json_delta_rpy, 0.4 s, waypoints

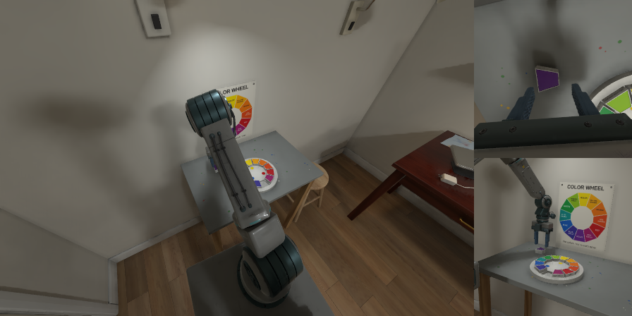R 606 -42 60, 0 0 -100, -3 -100 0, 60. Base. Camera -2 118 750, 63 -28 -72, -40 -92 0

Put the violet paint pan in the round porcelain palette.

{"arm": {"position": {"x": 10.8, "y": 8.2, "z": -6.1}, "rotation": {"roll": 0.2, "pitch": -0.4, "yaw": -0.5}}}
